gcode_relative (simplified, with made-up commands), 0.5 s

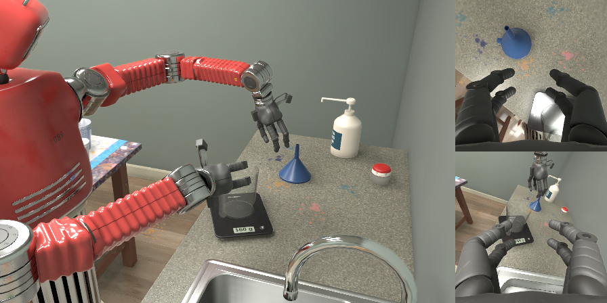R 469 191 273, -6 92 -38, 92 20 33, 60, tips 18 -39 147, 18 37 147, -18 37 147, -18 -37 147. L 453 599 183, 23 23 -95, 71 -70 0, 57, tips 19 38 147, 18 -35 147, -18 -35 147, -18 35 147. Camera 841 -622 794, -37 81 -45, 91 42 0

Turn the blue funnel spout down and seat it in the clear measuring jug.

T1 G91 G1 X46.9 Y57.6 Z-55.9 A16.6 B15.9 C-16.8 S60.5
T2 G91 G1 X24.0 Y68.2 Z-2.7 A-2.7 B2.7 C0.3 S49.7
T2 M100 (thumb) 0.0 -2.8 0.0
T2 M100 (index) 0.0 0.8 0.1
T2 M100 (middle) 0.0 1.0 0.1
T2 M100 (ring) 0.0 -1.1 0.1
